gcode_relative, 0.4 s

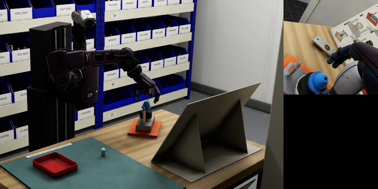R 476 -178 134, 0 0 -100, 97 25 0, 56, tips 12 5 105, 20 73 105, 5 74 105, -8 34 55, -18 32 50. Base. Camera 1176 -1876 759, -37 87 -31, 91 40 4

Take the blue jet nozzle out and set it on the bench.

G91 G1 X0.0 Y-0.6 Z-22.6 A0.0 B0.0 C0.0 S43.2
M100 (thumb) 0.1 2.8 0.0
M100 (index) 0.0 -3.7 0.0
M100 (middle) 0.0 -4.7 0.0
